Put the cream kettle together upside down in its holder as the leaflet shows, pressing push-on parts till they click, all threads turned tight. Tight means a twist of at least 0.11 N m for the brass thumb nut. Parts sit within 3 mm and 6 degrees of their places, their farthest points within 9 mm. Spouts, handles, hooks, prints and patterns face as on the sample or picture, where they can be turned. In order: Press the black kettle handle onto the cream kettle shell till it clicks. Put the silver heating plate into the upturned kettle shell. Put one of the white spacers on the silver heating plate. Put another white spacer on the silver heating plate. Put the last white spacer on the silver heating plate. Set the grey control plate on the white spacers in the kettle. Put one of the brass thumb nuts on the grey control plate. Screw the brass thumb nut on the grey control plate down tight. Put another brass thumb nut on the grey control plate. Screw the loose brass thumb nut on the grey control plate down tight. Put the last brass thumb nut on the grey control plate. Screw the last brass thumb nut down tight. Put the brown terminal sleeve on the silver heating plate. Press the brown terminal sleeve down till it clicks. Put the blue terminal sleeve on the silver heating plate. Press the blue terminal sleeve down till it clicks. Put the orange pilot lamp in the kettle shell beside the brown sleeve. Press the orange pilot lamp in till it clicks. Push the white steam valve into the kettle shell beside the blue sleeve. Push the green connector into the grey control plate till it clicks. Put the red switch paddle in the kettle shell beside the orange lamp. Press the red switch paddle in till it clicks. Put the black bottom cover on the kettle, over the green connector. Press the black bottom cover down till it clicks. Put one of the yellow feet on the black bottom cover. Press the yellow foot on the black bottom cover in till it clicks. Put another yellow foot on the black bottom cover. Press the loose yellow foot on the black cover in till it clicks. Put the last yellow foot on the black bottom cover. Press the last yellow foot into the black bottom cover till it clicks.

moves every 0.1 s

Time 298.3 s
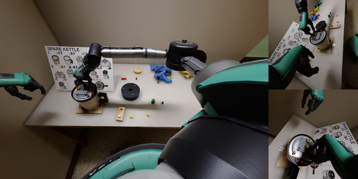C550 R435598338500600500402499521005t515531624i516559625m507544567r491540559l479540553e544548332 L386592314499600500426500433022t515479624i515427625m506457574r490460566l479461560e384552219 E468548

Rm500500497r499501498l500501498
hold
Rt502511497m500501498r500501499
hold
Rm500501498r500501499l500501499
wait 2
Rt501506498i501494498m500500502r500499501l500499501
Rt500496500i500504500m500500503r500499502l500499502
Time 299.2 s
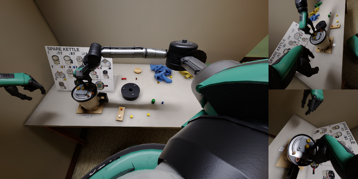C550 R435598338500600500402499521006t515531624i516559625m507545564r490541557l478541551e544548332 L386592314499600500426500433022t515479624i515427625m506457574r490460566l479461560e384552219 E468548

Rt499495500i501505500m500500503r500499503l501499503
Rt494497500i505503500m500500503r500500503
Rt490502500i510499500
Rt488506500i511495500m500500502r500500502l500500501
Rt492507500i508493500l500500501
